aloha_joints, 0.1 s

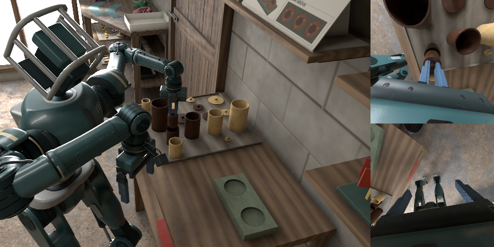R joints 125 35 -94 101 -59 100 -113, 397 -126 357, 0 0 -100, 0 -100 0, 110. L joints 86 124 -80 136 96 -93 124, 191 455 176, 0 0 -100, 93 38 0, 13. Torso joints 418. Base. Camera 778 -664 1024, -35 74 -58, 89 45 4
[1.499, 2.161, -1.401, 2.366, 1.674, -1.622, 2.171, 0.11, 2.179, 0.613, -1.646, 1.761, -1.027, 1.744, -1.964, 1.00, 0.418, 0.000, 0.000, 0.000]

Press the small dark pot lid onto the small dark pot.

[1.499, 2.161, -1.399, 2.366, 1.675, -1.623, 2.172, 0.00, 2.179, 0.613, -1.646, 1.761, -1.027, 1.744, -1.964, 1.00, 0.418, 0.000, 0.000, 0.000]
